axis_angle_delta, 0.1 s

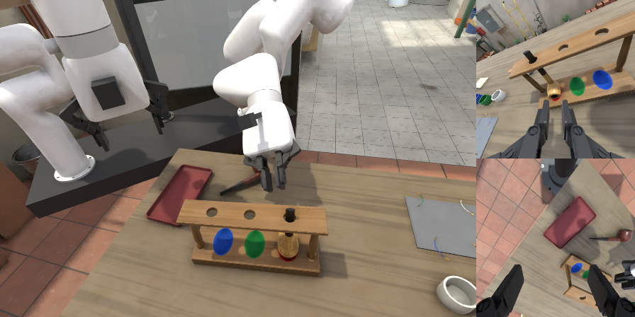R 424 -76 215, 0 0 -100, 0 100 0, 89. L 554 142 109, 81 -34 -47, -54 -75 -39, 19. Camera 856 -24 462, -72 24 -66, 40 91 -10

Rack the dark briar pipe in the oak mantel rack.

right position: 0.0 0.0 0.0; rotation: 0.49 -0.87 -0.08 0.1
left position: -2.7 -0.2 0.4; rotation: 0.99 -0.02 -0.10 10.1
